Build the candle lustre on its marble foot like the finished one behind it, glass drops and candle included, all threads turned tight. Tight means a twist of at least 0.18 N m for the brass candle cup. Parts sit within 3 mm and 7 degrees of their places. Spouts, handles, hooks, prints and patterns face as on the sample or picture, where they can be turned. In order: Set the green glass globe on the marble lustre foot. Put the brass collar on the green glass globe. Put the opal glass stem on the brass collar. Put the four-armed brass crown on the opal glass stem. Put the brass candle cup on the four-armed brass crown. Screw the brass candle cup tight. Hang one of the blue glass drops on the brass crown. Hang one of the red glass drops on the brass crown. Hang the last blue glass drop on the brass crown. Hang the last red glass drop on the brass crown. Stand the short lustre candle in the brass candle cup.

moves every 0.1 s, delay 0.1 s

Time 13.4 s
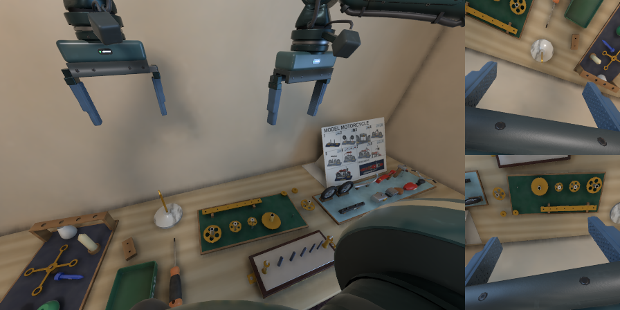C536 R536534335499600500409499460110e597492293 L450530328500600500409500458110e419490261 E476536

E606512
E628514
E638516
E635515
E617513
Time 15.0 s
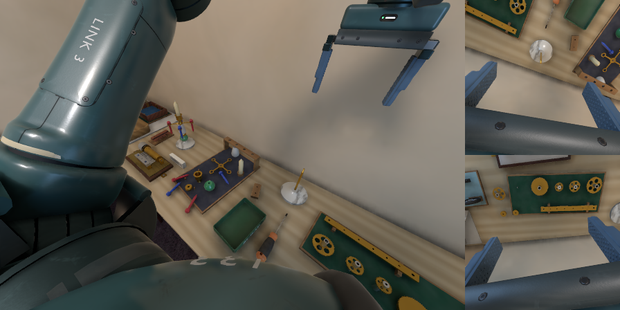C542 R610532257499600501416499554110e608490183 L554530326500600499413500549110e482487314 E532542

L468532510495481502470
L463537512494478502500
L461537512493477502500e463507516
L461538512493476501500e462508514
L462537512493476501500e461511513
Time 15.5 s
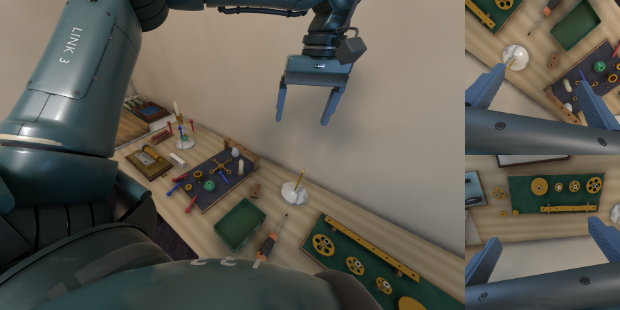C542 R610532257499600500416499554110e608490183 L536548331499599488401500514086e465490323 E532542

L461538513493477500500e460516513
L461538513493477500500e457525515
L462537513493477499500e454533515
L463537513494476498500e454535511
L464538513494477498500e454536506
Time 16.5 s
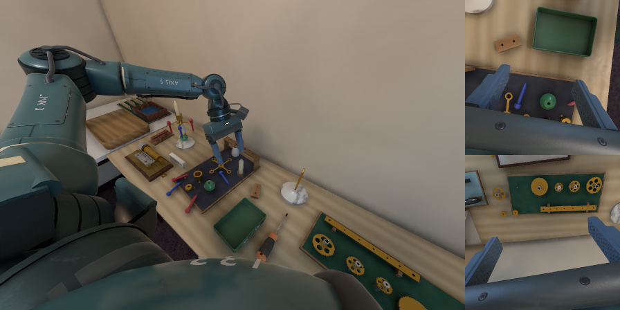C542 R610532257499600500416499554110e608490183 L496589346526593474427501431080e417522330 E532542

L467541514496477495500
L468542514496477494500
L470542513497479495500
L473540512498481496500
L477538510499487497500
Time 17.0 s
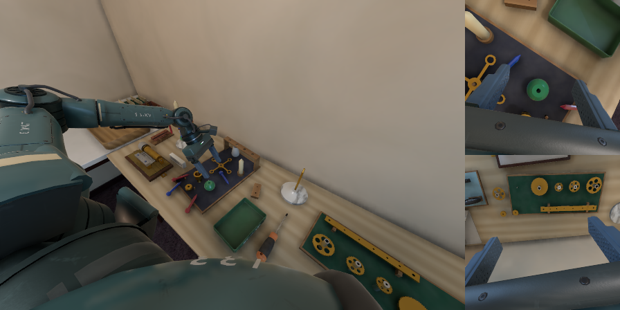C542 R610531257499600501416499554110e608490183 L479611353544588481462500408080e401535320 E532542

L481534508500493498500
L487525505
L492515503
L497507501
hold
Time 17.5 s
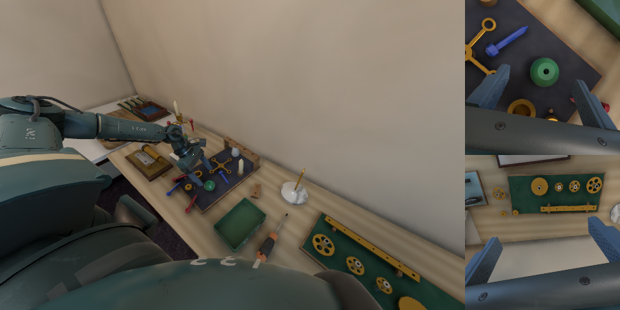C542 R610532257500600500416499554110e608490183 L471625356548586485471500404080e399539318 E532542

hold
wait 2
L502502499500500500484
L503506497
L505512494
L506517493
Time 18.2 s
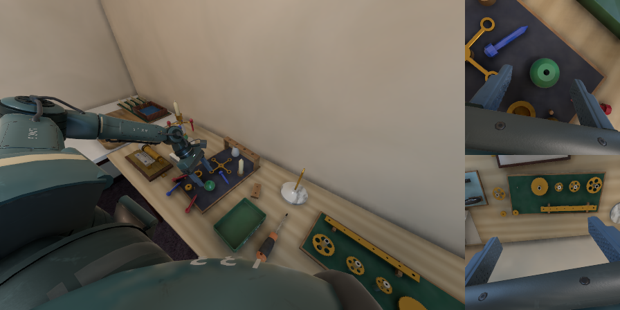C542 R610532257500600500416499554110e608490183 L472626356548586485471500404070e399539319 E532542

L506520495
L506520497
L505517498
L504513499
L502509499
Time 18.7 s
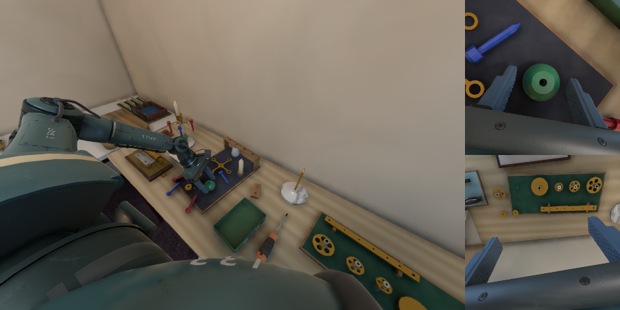C542 R610532257500600500416499554110e608490183 L475636353548586485470500404064e404542323 E532542

L501505500
L500502500
hold
hold
L500500500500500501460
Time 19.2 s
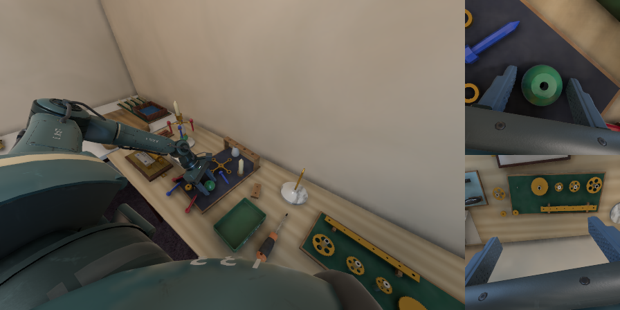C542 R610532257500600500416499554110e608490183 L476639353548586485471500404064e405543324 E532542

L500500500500500501460
L500500500500500500460
L500500500500500500460
L500500500500500500460
L500500500500500500490
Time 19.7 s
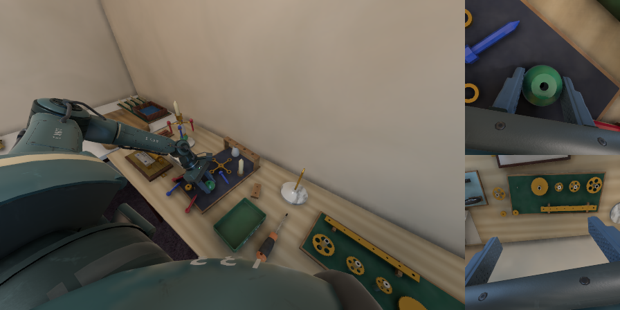C542 R610532257500600500416499554110e608490183 L476639353547587485471500404045e405543324 E532542

L500500500500500500490
L500500500500500500490
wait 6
L500495500e496503496
L501489500
L507478500500497500500
L516468500500495499500
L527463499500492500500
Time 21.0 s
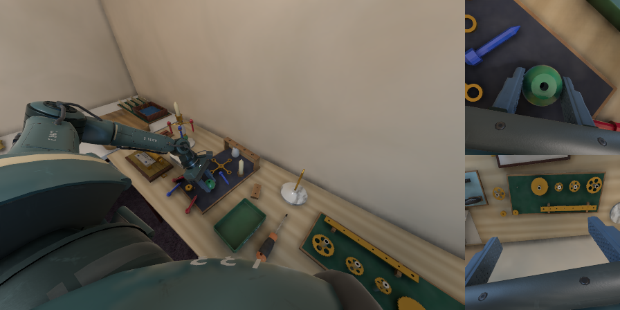C542 R610532257500600500416499554110e608490183 L478633353548587487473500404045e403542322 E532542

L536462498500490500500
L544464498500489500500
L548467498500488499500
L550471498500488499500
L551474498500488500500
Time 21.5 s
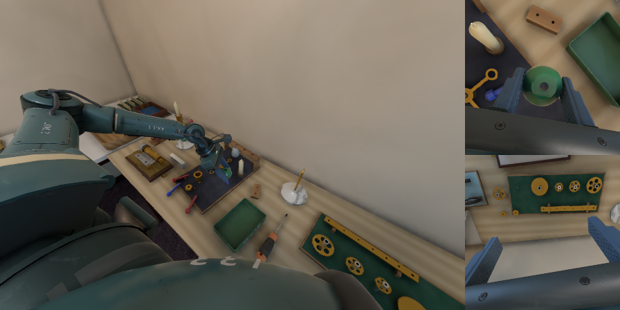C542 R610532257500600500416499554110e608490183 L497616352549587495490500401045e407538325 E532542

L553476497500487500500
L553478497500487499500e542483519
L554480497499488499500
L554483498499488500500
L554486498500488500500
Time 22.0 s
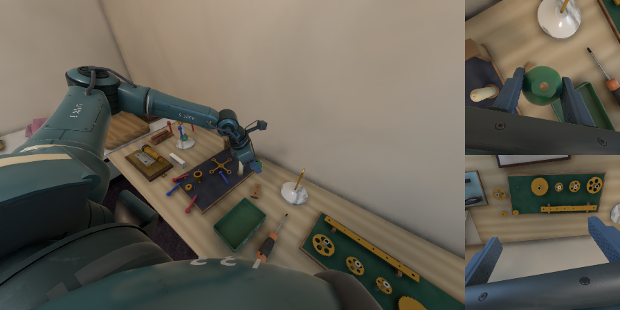C542 R610532257500600500416499554110e608490183 L525603351549587506512500401045e428530336 E532542

L554490497500488499500
L549494497500491499500e549494504
L542497497500494500500e543496501
L530499498e531498499
L518500498
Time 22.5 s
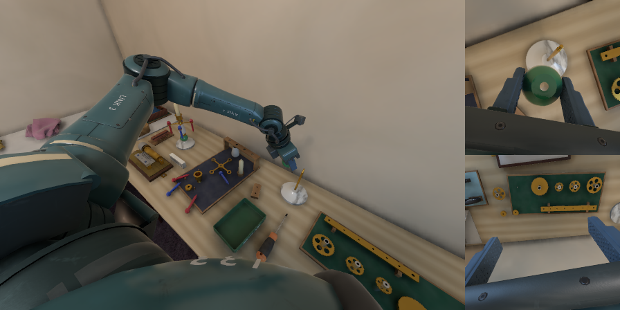C542 R610532257500600500416499554110e608490183 L552598349547587514529500404045e455526340 E532542

L508500500500499499500
hold
hold
hold
hold
L503500500
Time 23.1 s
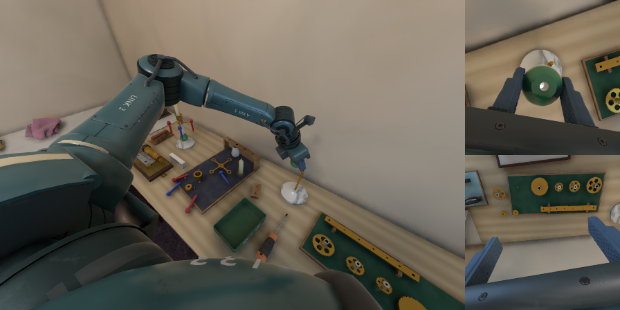C542 R610532257500600500416499554110e608490183 L557598349548587515531500405045e460526339 E532542

L507501500
L513502500
L517503499
L516504499
L513504500
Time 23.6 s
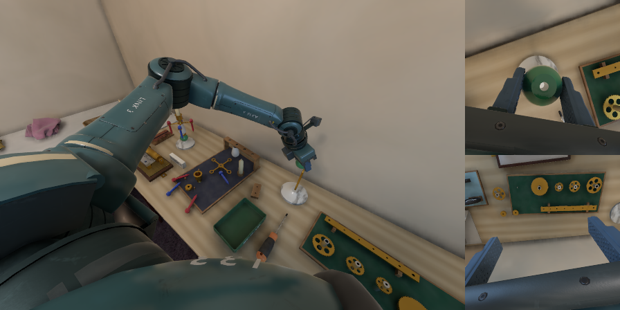C542 R610532257500600500416499554110e608490183 L563599349548587515531500405045e465527339 E532542

L508505500
L503506500
L500508500
L500510500
L500512500
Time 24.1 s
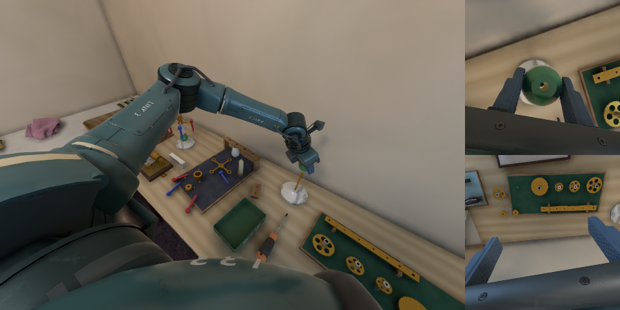C542 R610532257500600500416499554110e608490183 L566603349548587515531500405045e469530339 E532542

L500513500
L499517500
L499521500
L500525500
L499528500
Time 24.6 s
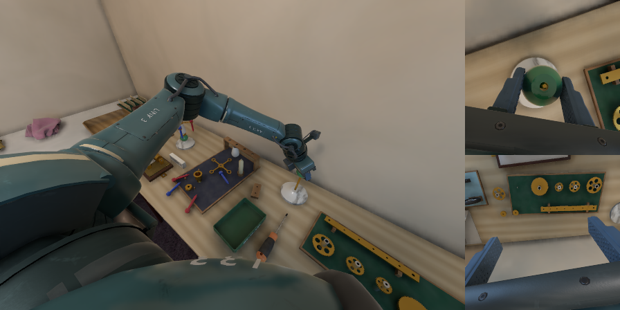C542 R610532257500600500416499554110e608490183 L566612349548586515531500405045e470534339 E532542

L499529500e509512498
L499529500e507514498
L500528500e507517498
Re500500500 L499527499e506517497
L500520500
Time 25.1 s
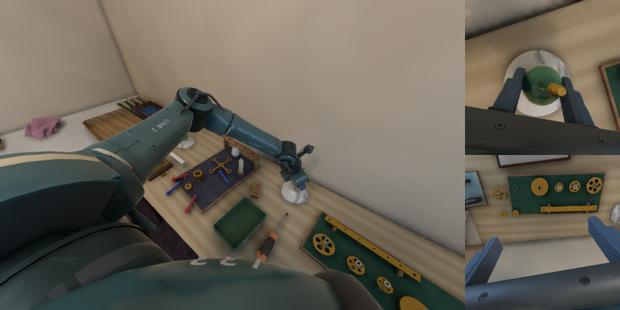C542 R610531257499600500416499554110e607489183 L566629349548587515531500405044e474544337 E532542

L500514500
L500510500
L500504500
hold
hold
L499501499
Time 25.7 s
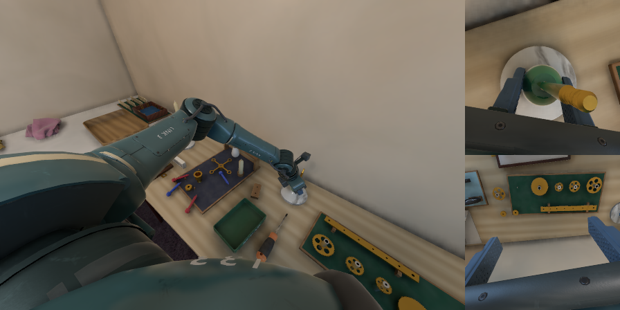C542 R610532257500600500416499554110e608490183 L566634349548586515531500405044e475548337 E532542

L498501498
L496500495
L494500493
L494500492
L495500493
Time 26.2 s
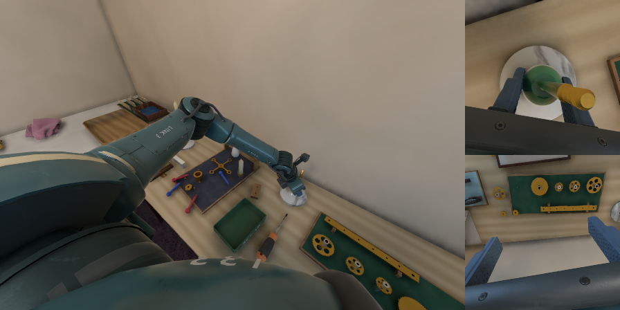C542 R610532257499600500416499554110e608490183 L564634347548586516531500405044e474547337 E532542

L496500493
L497500495
hold
hold
hold
